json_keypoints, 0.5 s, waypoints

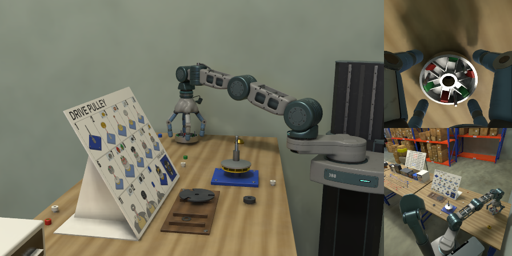R 90 -678 39, 0 0 -100, 80 61 0, 117, tips 0 -68 157, 68 0 158, 0 68 158, -68 0 158. Base. Camera 1741 346 473, -84 -50 -21, -52 86 1
{"arm": {"points": [90.1, -678.2, 159.5, 35.6, -719.3, 39.3, 144.7, -636.3, 39.7], "thumb": [0.0, -68.1, 157.2], "index": [68.1, 0.0, 157.6], "middle": [0.0, 68.0, 157.8], "ring": [-68.2, 0.0, 157.7]}, "base": [0.0, 0.0, 0.000]}

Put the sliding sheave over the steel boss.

{"arm": {"points": [90.6, -677.7, 141.8, 35.9, -719.1, 21.8, 145.1, -635.9, 21.8], "index": [68.4, 0.0, 157.6], "middle": [0.0, 68.4, 157.7], "ring": [-67.9, 0.0, 157.7]}, "base": [-0.3, 0.0, 0.000]}
